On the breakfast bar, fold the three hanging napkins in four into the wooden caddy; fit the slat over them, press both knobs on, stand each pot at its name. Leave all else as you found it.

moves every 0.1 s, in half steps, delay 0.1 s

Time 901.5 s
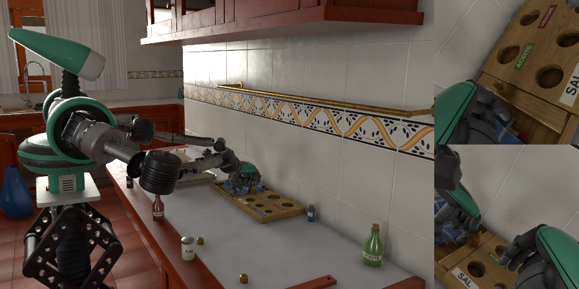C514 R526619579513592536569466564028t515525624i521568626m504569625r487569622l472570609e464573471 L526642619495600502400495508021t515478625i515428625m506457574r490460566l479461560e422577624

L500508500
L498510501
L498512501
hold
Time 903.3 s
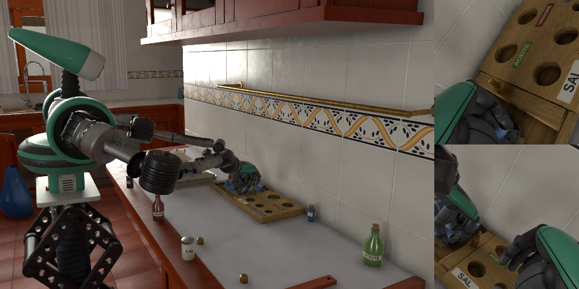C514 R526619579513592536569466564028t515525624i521568626m504569625r487569622l472570609e464573471 L526643619496600502400496509000t516460620i517446621m506457571r490460563l479461557e422577626

L496498500t501491498i501508498m500500497r500500497l500500498
L496498501499500498500t501494499i501506499m500500497r500500497l500500498
L496500500499500498500t500497500i500503500m500500497l500500498
L496500501t500498500i500502500r500500498
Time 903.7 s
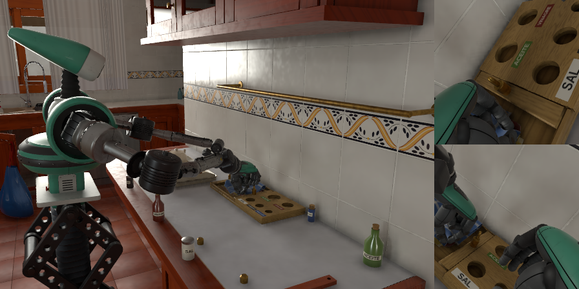C514 R526619579513592536569466564028t515525624i521568626m504569625r487569622l472570609e464573471 L525643619497600502400497509000t516460621i517445622m506457567r490460560l479460554e421576630

L496500501501500497500t500501501i500500501m500500501r500500501l500500501
L496500500t500505502i500497502m500499504r500500502l501501502
L494500500t500507502i499494502m500500504r500500506l500501505
L496500501499500498500t500508502
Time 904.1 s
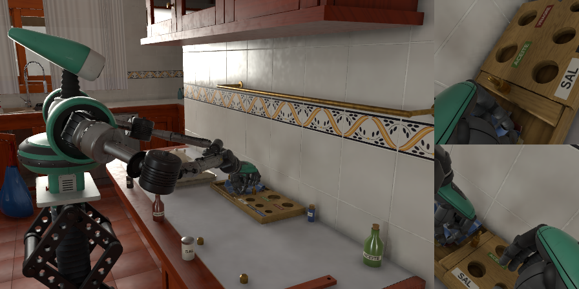C514 R526619579513592536569466564028t515525624i521568626m504569625r487569622l472570609e464573471 L524643619499600502400499509000t515460622i517444624m507456567r490460560l479460554e419577633

L498500501t499507502m500500502l500500503
Lt499506501m500500502r500500502l500500502
Lt499505501m500500502
Lm500500502r500500502
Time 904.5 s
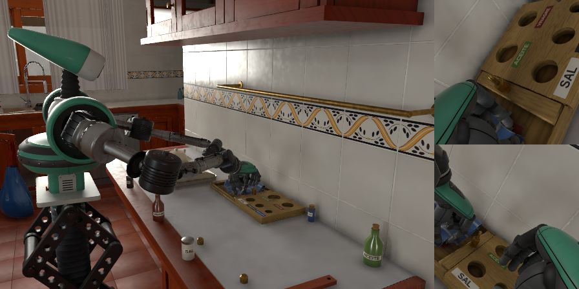C514 R526619579513592536569466564028t515525624i521568626m504569625r487569622l472570609e464573471 L524643619500600502400499509005t515468624i516439625m507456571r491460565l479461559e419577634

Lm500500502l500500501
Lm500500502
L499500503498498501500
L501496502t500504501i499498500
L501492502496498501500
L503486501494496502500t501504500i500497500
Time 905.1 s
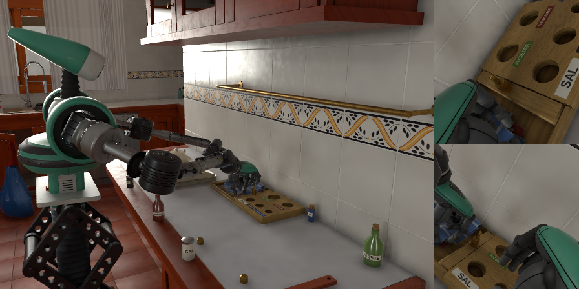C514 R526619579513592536569466564028t515525624i521568626m504569625r487569622l472570609e464573471 L524643620499600501400499508008t515470625i515438625m507456574r490460566l478461560e419577634

L503484503492494501500i500497500
L503486501494494500500t500499499i500498500
L503490501496494500500t500502499i500495500
L505490502496494500500t500501500i500497500
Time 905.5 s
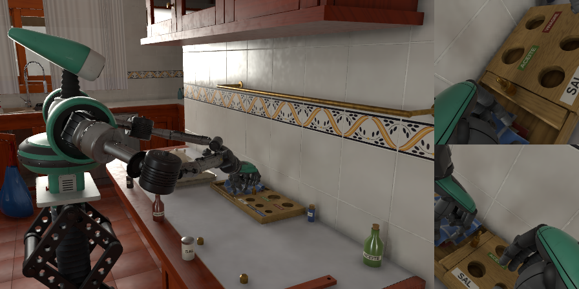C514 R526619579513592536569466564028t515525624i521568626m504569625r487569622l472570609e464573471 L524640620498600496400498504013t515473625i515435625m507456574r490460566l478461560e419576635

L507492502496494501500t500506500i500493500
L509494501496494501500t500503500i500497500
L506496500498494501500t500505500i500495500
L504498500
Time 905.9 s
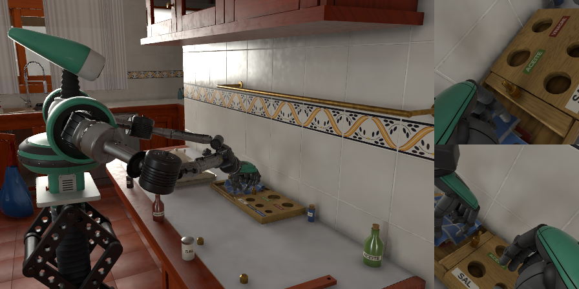C514 R526619579513592536569466564028t515525624i521568626m504569625r487569622l472570609e464573471 L526639620498600494400498500019t515477624i515429625m507456574r490460566l478461560e420575633

L502498499500498500500t500502500
L500500500
hold
hold
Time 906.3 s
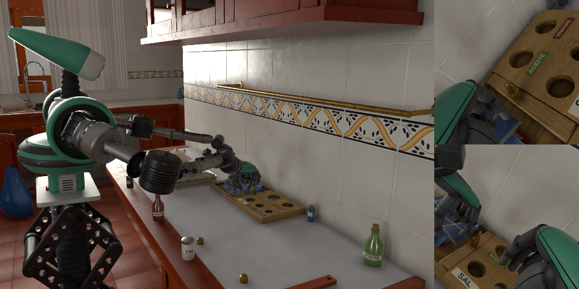C514 R526619579513592536569466564028t515525624i521568626m504569625r487569622l472570609e464573471 L526639620498600493400498498023t515479624i515427625m507456574r490460566l478461560e420575632

L500498500
R500498500
R500496500e503504497 L500496500e498508518
Re505512496 Le497516527
Re504522494 L499500503500500500500e499524530
Re504522494 Le498522529
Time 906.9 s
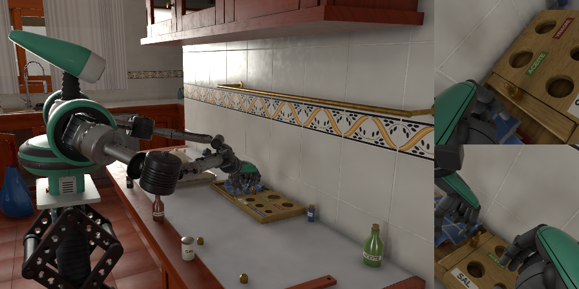C514 R526620579513592536569466564028t515525624i521568626m504569625r487569622l472570609e465574471 L526639620498600493400498498023t515479624i515427625m507456574r490460566l478461560e420577634

Re504526494 Le500526528
Re507528495 Le502526527
Re507528495 Le502526527
Re507526495 Le502524523
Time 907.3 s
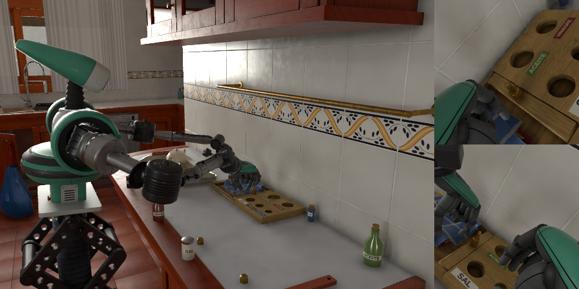C514 R526619579513592536569466564028t515525624i521568626m504569625r487569622l472570609e466579470 L526639620498600493400498498023t515479624i515427625m507456574r490460566l478461560e420582640

R500500500e506522498 Le503522518
Re504516499 L500498500e502516512
Le501510508
hold
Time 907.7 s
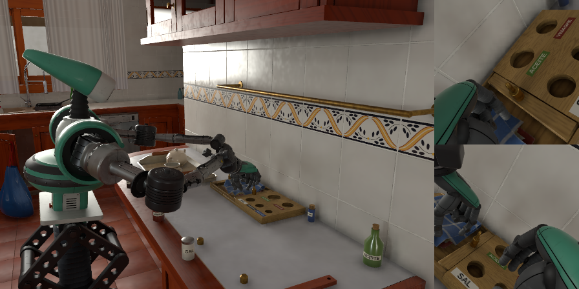C514 R526619579513592536569466564028t515525624i521568626m504569625r487569622l472570609e467584469 L526639620498600493400498498023t515479624i515427625m507456574r490460566l478461560e421587644

hold
hold
hold
hold
